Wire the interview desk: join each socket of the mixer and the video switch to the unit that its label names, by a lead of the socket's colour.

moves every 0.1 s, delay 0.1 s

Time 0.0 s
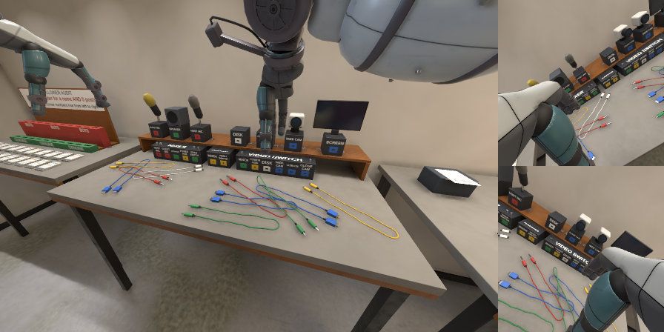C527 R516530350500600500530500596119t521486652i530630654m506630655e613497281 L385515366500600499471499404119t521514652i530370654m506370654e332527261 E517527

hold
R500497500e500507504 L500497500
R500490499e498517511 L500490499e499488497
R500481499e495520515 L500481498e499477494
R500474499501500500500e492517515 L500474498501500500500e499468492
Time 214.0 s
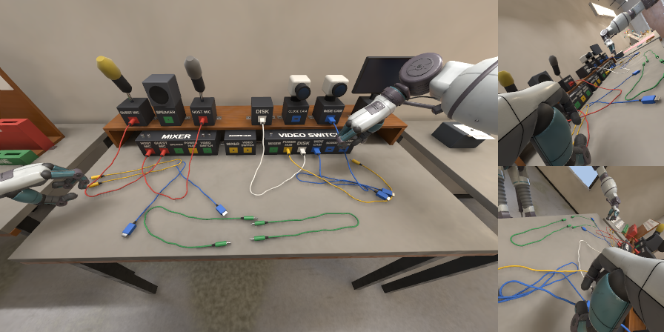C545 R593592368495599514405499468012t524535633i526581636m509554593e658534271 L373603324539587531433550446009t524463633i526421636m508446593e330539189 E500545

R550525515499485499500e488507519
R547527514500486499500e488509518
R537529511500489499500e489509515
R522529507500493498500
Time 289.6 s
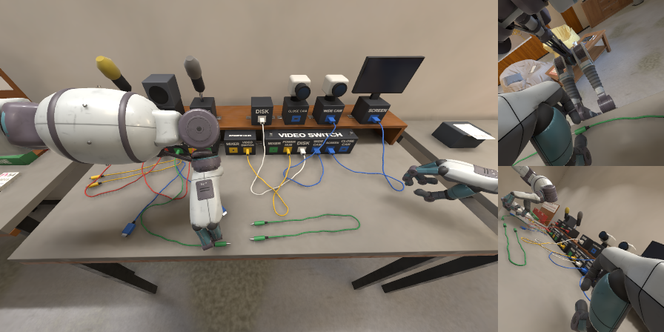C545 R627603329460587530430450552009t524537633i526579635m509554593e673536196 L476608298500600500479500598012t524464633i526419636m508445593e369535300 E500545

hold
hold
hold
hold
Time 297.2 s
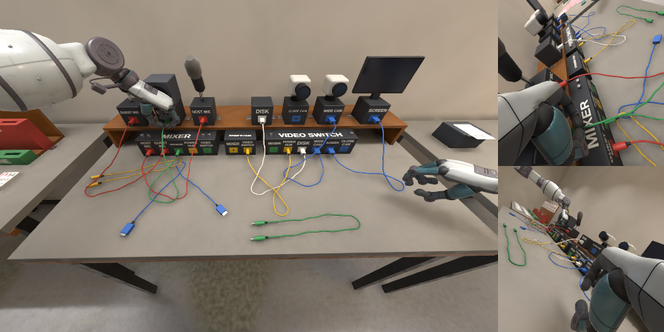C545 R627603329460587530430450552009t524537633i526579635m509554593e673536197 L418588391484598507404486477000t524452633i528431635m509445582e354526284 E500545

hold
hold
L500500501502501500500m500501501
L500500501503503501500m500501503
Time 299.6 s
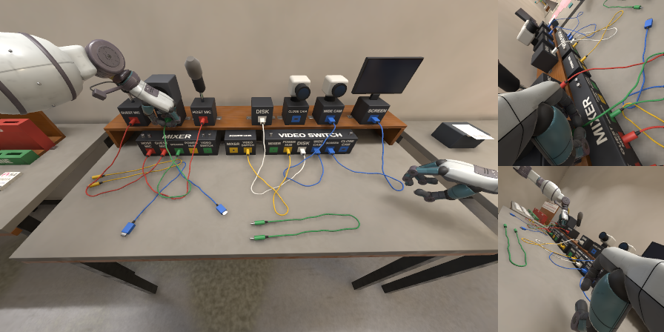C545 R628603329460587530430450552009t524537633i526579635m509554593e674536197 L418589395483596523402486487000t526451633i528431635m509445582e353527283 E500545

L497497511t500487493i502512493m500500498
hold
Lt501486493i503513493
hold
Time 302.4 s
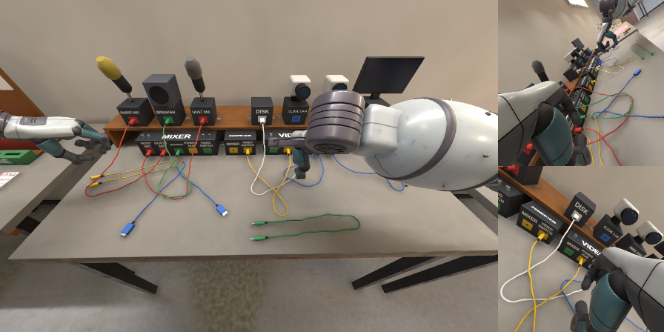C545 R537592340510599499514499599012t524536633i526581635m509554593e640555292 L386586342525594522417532455009t524463633i526421635m509446593e329538212 E500545

R446511480498518497500e428463557 L472538464502491488500
R446511478498517497500e423454551 L476532469502492490500e506509460
R447511478498518497500e420449544 L482525476502494492500
R448511478498518497500e418452536 L490514487
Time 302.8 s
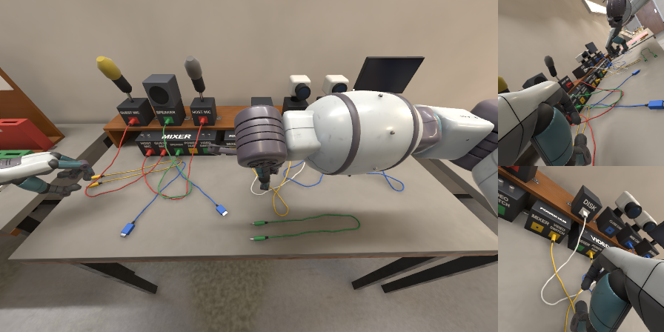C545 R515596332512599495538500592012t524536633i526581635m509554593e612542315 L375600328536588529429547447009t524463633i526421635m509446593e330541192 E500545

R448510478498518497500e418462528
R447511478498518498500e416468520 L501501500500500500500
R447511478498518498500e418467513
R448510479498517499500e419461505 L500499500
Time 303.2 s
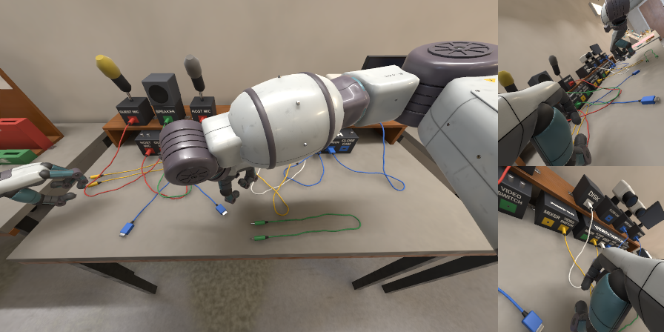C545 R497599324514599491557499582012t524536633i526581635m509554593e579525327 L373603324539587531432550446009t524463633i526421635m509446593e331542188 E500545

R454515480498515499500e426463498
R469519488499510500500e447470495
R485523494499505500500e468485496
R497514499e488494498
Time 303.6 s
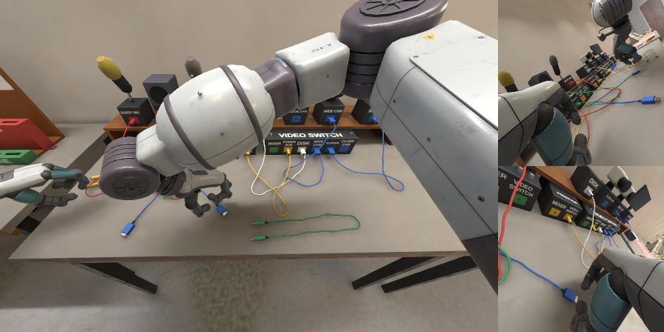C545 R476607315513598487575499566012t524536633i526581635m509554593e550512328 L373604324539587531433550446009t524463633i526421635m509446593e331542189 E500545

R501506500e497497499
Re502499500
hold
hold
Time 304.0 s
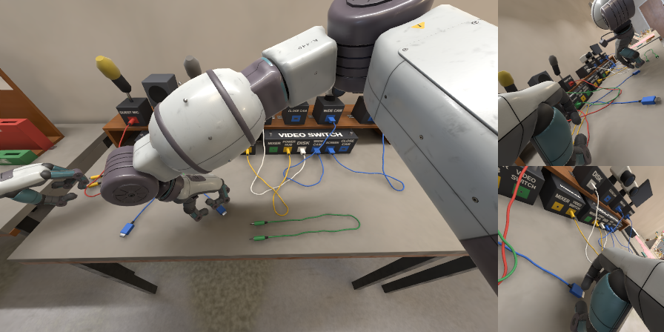C545 R475610315513598486576499565012t524536633i526581635m509554593e546510327 L373603324539587531433550446009t524463633i526421635m509446593e330542188 E500545

hold
R502505510
R503509518
R504514522
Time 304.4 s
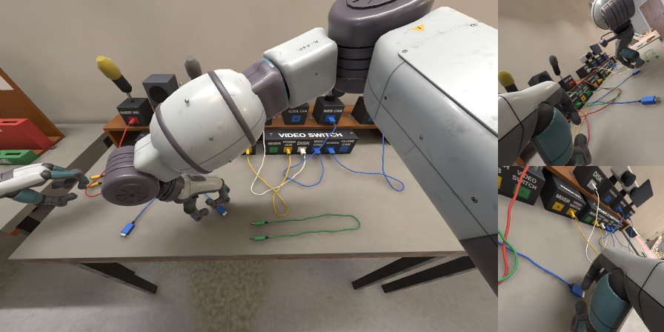C545 R475611316513598486576500565012t524536633i526581635m509554593e547510327 L373604324539587531433550446009t524463633i526421635m509446593e331542189 E500545

R503516518500499500500
R502517511
R500515504
R500509501
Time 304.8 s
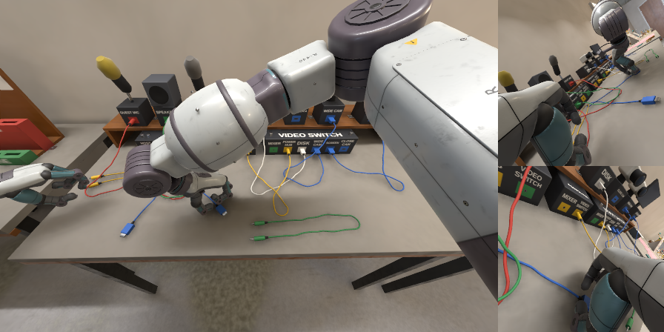C545 R476616323513598485575500566012t524536633i526581635m509554593e548514328 L373604324539587531433550446009t524463633i526421635m509446593e331542188 E500545

R500504500
Rt500504500i500497501
Rt500506500i500496501
Rt500505500
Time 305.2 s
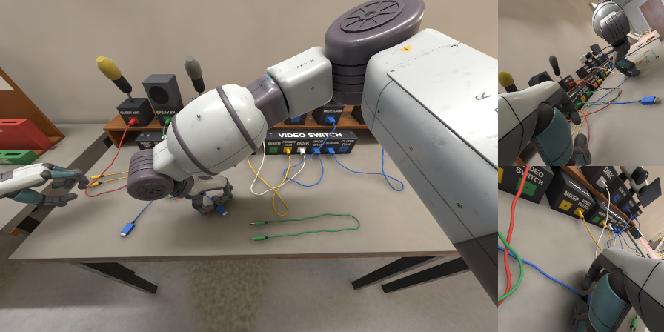C545 R476619324513598486575499566011t524536633i526580634m509554593e548516329 L373604324539587531433550446009t524463633i526421635m509446593e330542189 E500545

Ri500496501
Rt500501500i500496501
Rt500502500
Rt500503500i500496501
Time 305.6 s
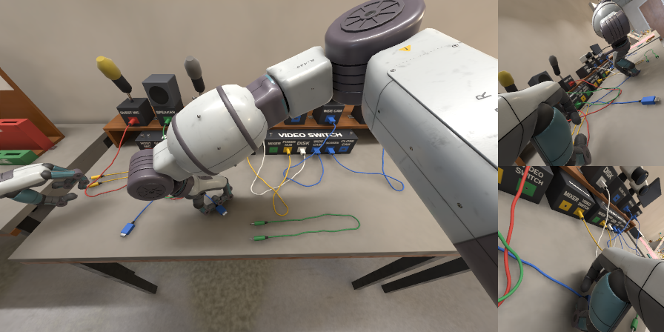C545 R476619324513598486575499566003t524541633i527575634m509554593e548516329 L373604324539587531433550446009t524463633i526421635m509446593e331542189 E500545

Rt500503500i500496501
Rt500504500
Rt500504500i500496501
Rt500504500
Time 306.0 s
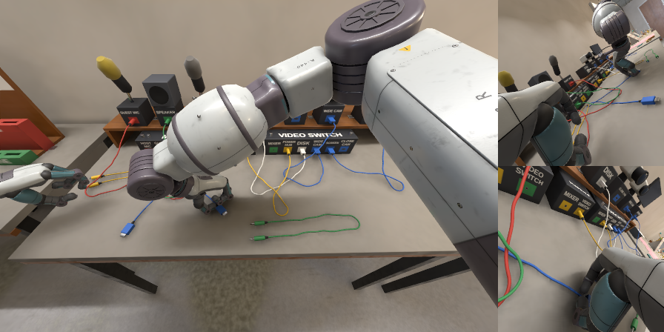C545 R476619324513598486575499566000t524544633i527571634m509554593e548516329 L373604324539587531433550446009t524463633i526421635m509446593e331542189 E500545

Rt500504500i500497501
Rt500499500i500501501
Rt500503498i500498499m500500498
Rt501506497i501494498m500499496
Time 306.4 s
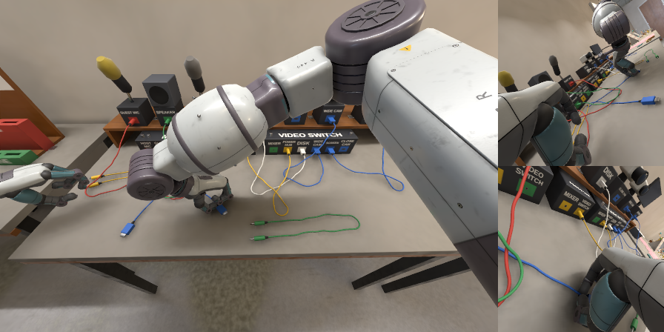C545 R476619324513598486575499566000t524547634i527569635m509554593e548516329 L373604324539587531433550446009t524463633i526421635m509446593e331542189 E500545

Rt501508496i501492497
Rm500500496
Rm500500496
Rm500500496
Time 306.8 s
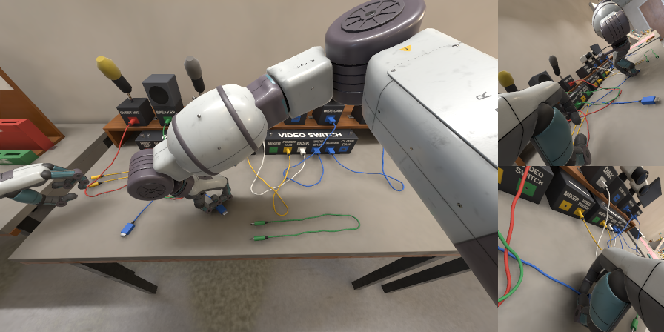C545 R476619324513598486575499566000t524548633i528568634m509554589e548516328 L373604324539587531433550446009t524463633i526421635m509446593e331542189 E500545

Rm500500496
Rm500500496
R500501499
R500494499m500500496
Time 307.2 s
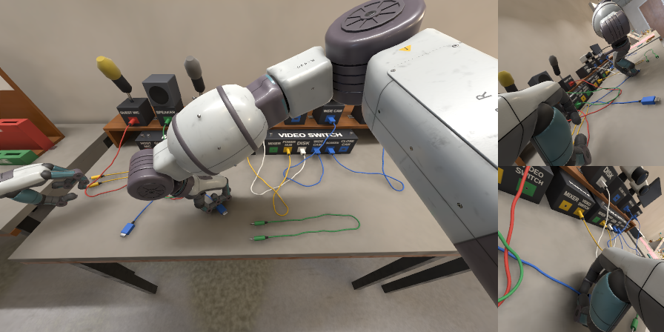C545 R476619324513598486575499566000t524548633i528568634m509554584e548516329 L373604324539587531433550446009t524463633i526421635m509446593e331542189 E500545

R500485500e504487498
R504472501500497500500t501506497i501494497m500501497e509479496
R511464502500494500500t501504498i501497498e518472494
R525468505500486500500t500503499i500497499m500502499e535471493
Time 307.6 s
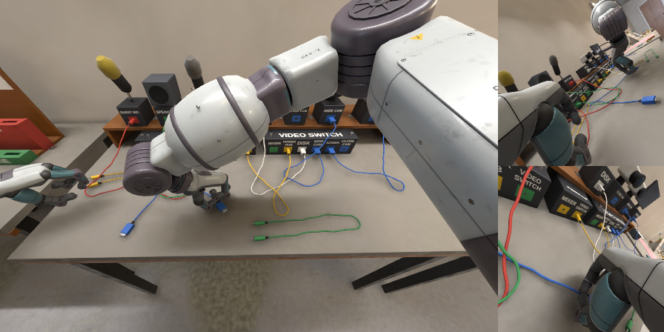C545 R477613323513598486574500567000t524548633i528568635m509554580e550511327 L373604324539587531433550446009t524463633i526421635m509446593e331542188 E500545

R538477509500479500500m500501500e549473491
R546483511500475500500e560475488
R548486511501475500500t501505498i501495498e563477484
R547486510501474500500i501495497e567481480
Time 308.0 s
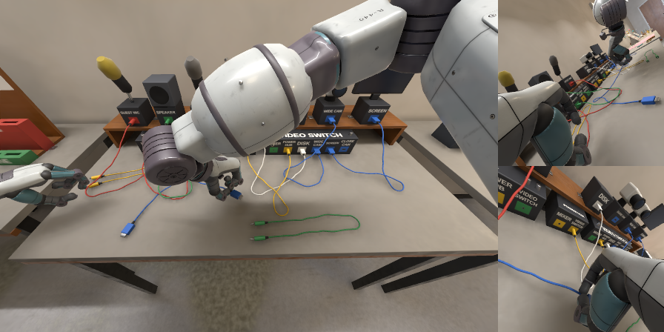C545 R490603327516598490555499583000t524548633i527568635m509556579e567500324 L373604324539586532433550446009t524463633i526421635m509446593e331542188 E500545

R546486510501474500500t501506497i501494497m500500499e569483475
R545486511501474500500t501507496i501493496e572486470
R545488511501474500500t501508496i501492496e574492465
R543489510501474500500t501507497i501493497e575497461
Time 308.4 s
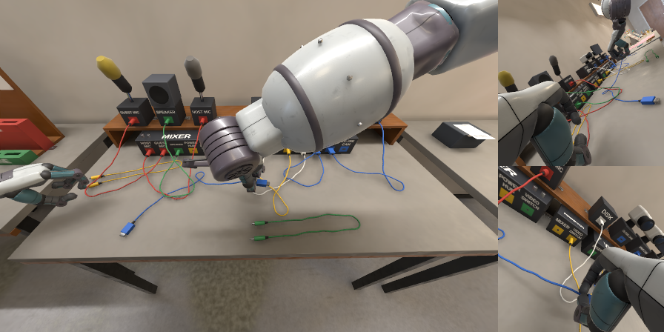C545 R509597331519598498522498598000t524548633i527568635m509556579e595493315 L373604324539586532433550446009t524463633i526421635m509446593e331542188 E500545

R541489510501474501500t501504498i501496498m500500501e575503455
R539490511501474501500t501503499i501497499m500499504e571507451
R537491512501474501500i501497498m500499505
R535491512501475501500e568526447
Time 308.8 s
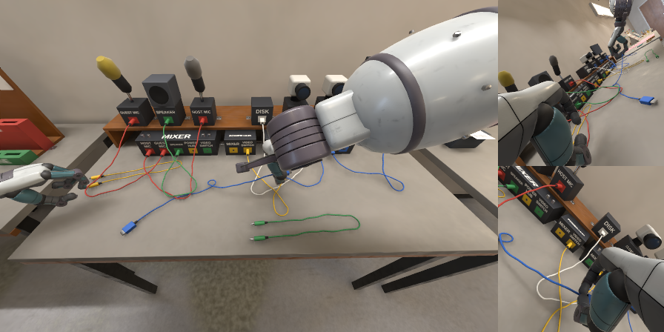C545 R525593336519598506486497599000t524548633i528567636m509555580e624493298 L373604324539587531433550446009t524463633i526421635m509446593e331542188 E500545

R534492512501475501500t500504498i500496498m500500503e564540447
R534494513500475501500e557546448
R533493516500475501500t501506497i501495497m499500500e547545451
R529493520500475501500e536539459
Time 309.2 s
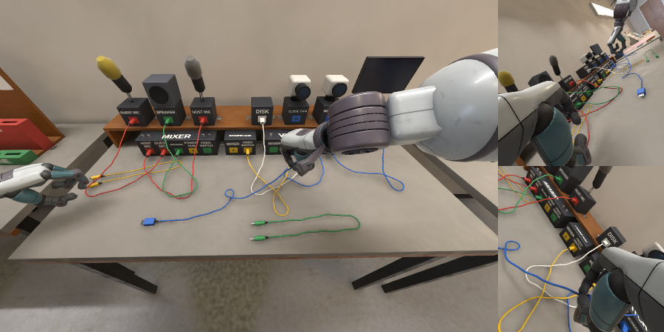C545 R538590341515598513452496588000t524548633i527568636m509555584e649506277 L373604324539587532433550446009t524463633i526421635m509446593e331542188 E500545

R525494524500476501500t501507497i501494497m500500498e524527470
R519494530500476502500m501500498
R515494534500477502500t501508496i501493496m501500498
R510494539500477501500m500501498
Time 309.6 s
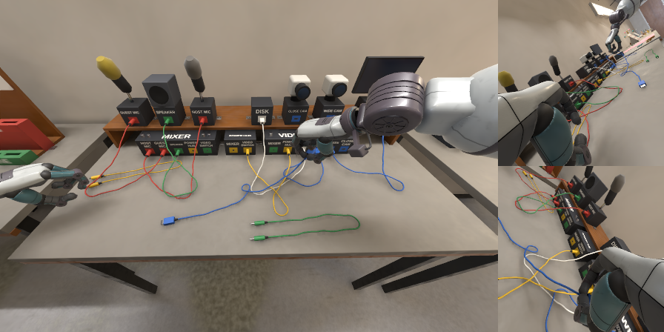C545 R549587350509598517426496567000t524548633i527568636m509555583e659517265 L373603324539587532433550446009t524463633i526421635m509446593e330542189 E500545

R507495542501478501500t501507497m500501498
R503495546501478501500t501504498i501496498m500500499e485502527
R502496546501478501500m500499502e482504531
R500496545501479501500m500499504
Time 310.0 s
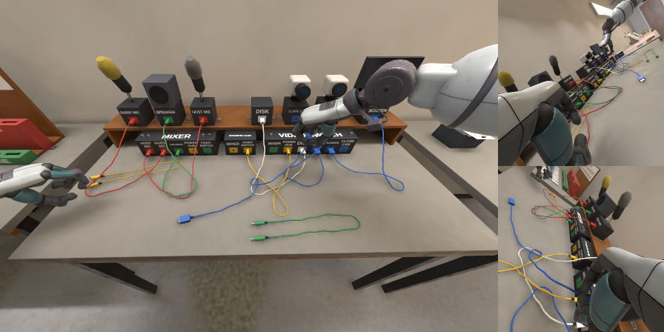C545 R552585366502598519409494541000t524549633i527568636m509556580e656518271 L373604324539587531433550446009t524463633i526421635m509446593e331542188 E500545

R500499542501482501500
R500504534500488501500
R500508525
R500507513t501505497i501495497e491501511
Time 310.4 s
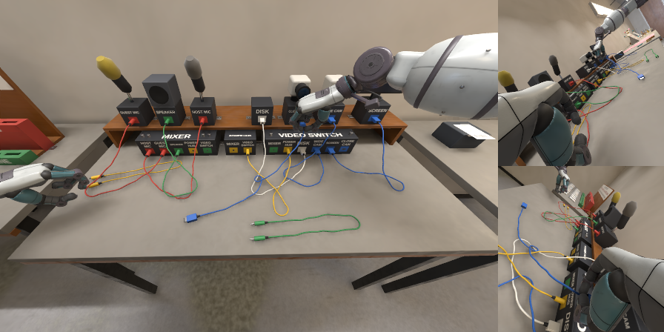C545 R552585383496598519402492517000t524548633i528568636m509555584e648522284 L373604324539587531433550446009t524463633i526421635m509446593e331542188 E500545

Rt501506497i501494497m500500499
Rm500500497
Rt500504498i500496498
Rm500501497
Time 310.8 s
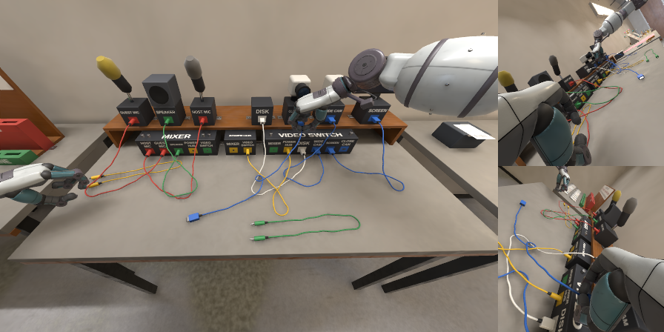C545 R552586386496598519402493516000t524548633i528568636m509555583e646523286 L373604324539587531433550446009t524463633i526421635m509446593e331542188 E500545

R500501503501499500500
R498502508500497501500
R497502512500495502500
R496503515500495502500
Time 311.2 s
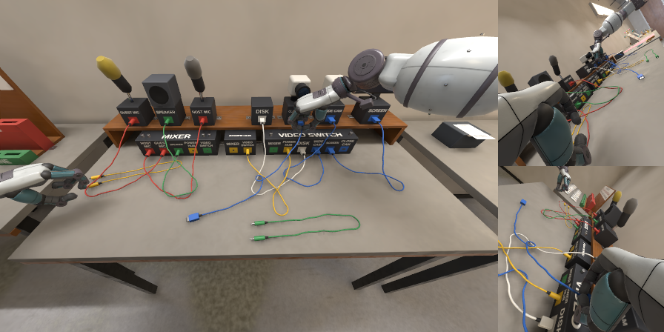C545 R551586387495598519401492515000t524548633i527568636m509556580e646523287 L373604324539587531433550446009t524463633i526421635m509446593e331542189 E500545

R497503514500496502500
R498502512
R500500510500499500500
R501496507
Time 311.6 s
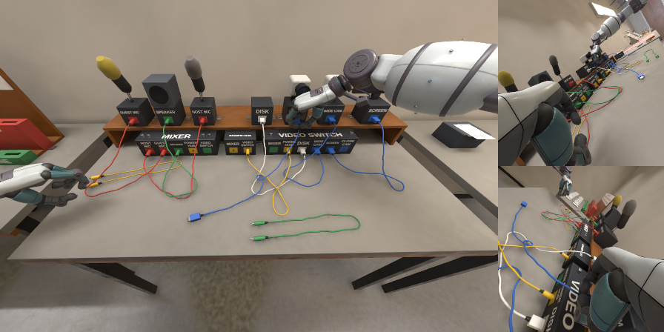C545 R550588393491598518401490509000t524548633i527568636m509556580e642527292 L373604324539587531433550446009t524463633i526421635m509446593e331542188 E500545

R501495504
Rt501505498m500500499
R500499503t501506497i501494497
hold
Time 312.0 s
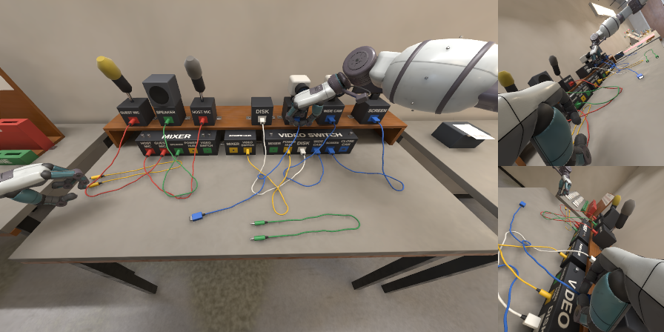C545 R550586394492598518401490509000t524548633i527568636m509556580e641527293 L373604324539587531433550446009t524463633i526421635m509446593e331542189 E500545

Rt501508496i502493496m500500499
Ri502492496
Rt501511495i502490495
R501500502502500500500t501515492i502486492
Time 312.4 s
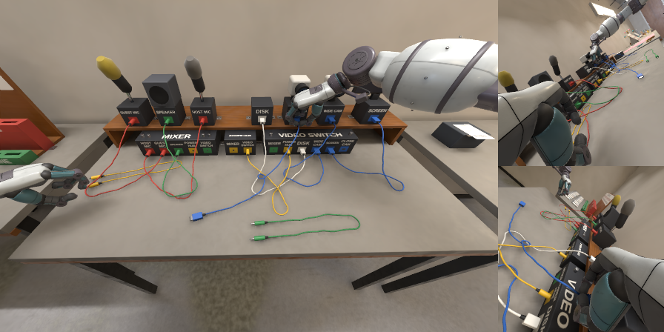C545 R550586395492598518401490509000t525548633i528567636m509556579e641527293 L373604324539587531433550446009t524463633i526421635m509446593e331542189 E500545

R501500503503499500500i502486491e501499499
R501500506503499500500t501516491e499498501
R501499509503499501500e498499502
R501498512
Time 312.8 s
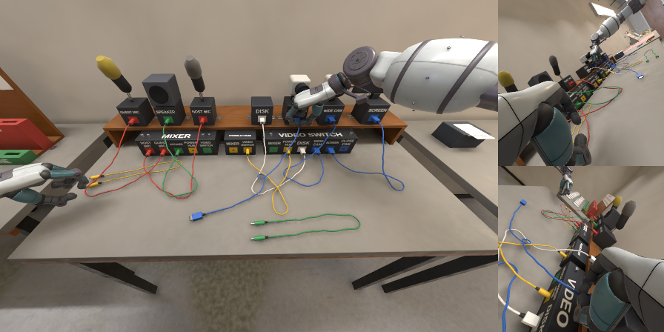C545 R550586395492597521401490507000t525549633i528567636m509556579e641526293 L373603324539587531433550446009t524463633i526421635m509446593e331542189 E500545

R502499513501500500500
R501497513
R501495513
R500496514
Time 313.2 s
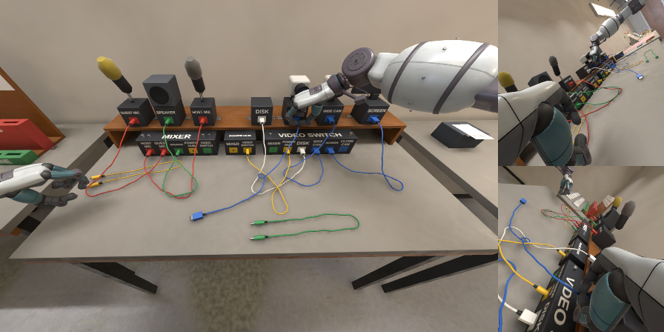C545 R550587397491597522401489506000t525549633i528567636m509556579e640527295 L373603325539587532433550446009t524463633i526421635m509446593e331542189 E500545

R499498515
R501500515
R503501514
R504500514
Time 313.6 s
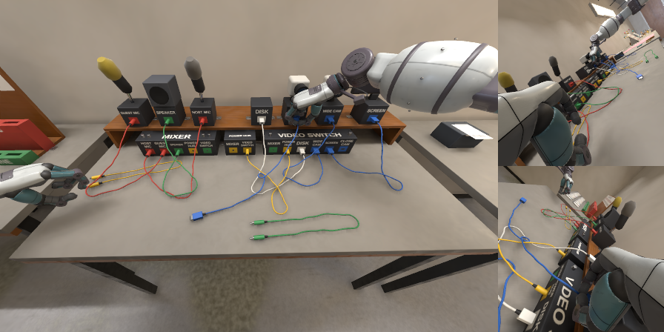C545 R550587398491597523401489506000t527548633i528567636m509556579e640527295 L373603325539586532433550446009t524463633i526421635m509446593e330542190 E500545

R505499514
R503498514
R502498514
R501498514
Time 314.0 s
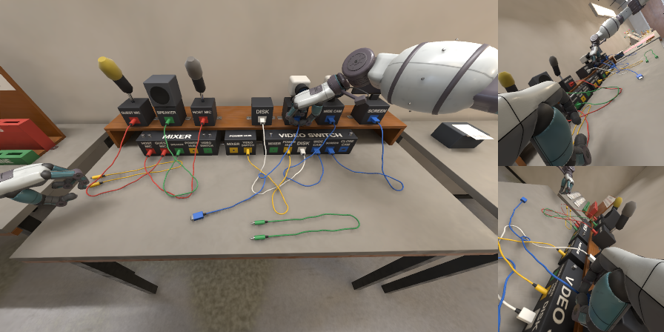C545 R551587398491597523401490505000t527549633i528568636m509556579e640528295 L373603325539586532433550446009t524463633i526421635m509446593e331542190 E500545

hold
hold
R501499506
R500500500t500515492
R500500499t499509495i502491494m500499503
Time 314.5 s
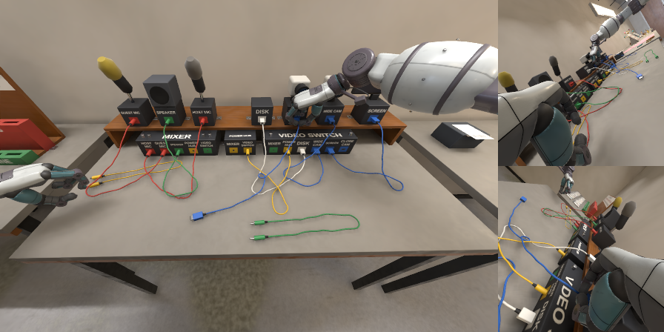C545 R551587397491597524401489506000t527549633i528568636m509556579e641528294 L373603324539587532433550446009t524463633i526421635m509446593e331542189 E500545

Rt498498498i500502497m500500507
Rt498490501i499510499m500497510
Rt497488502i498511500m500499510
Rt498489502i498510501m499500507
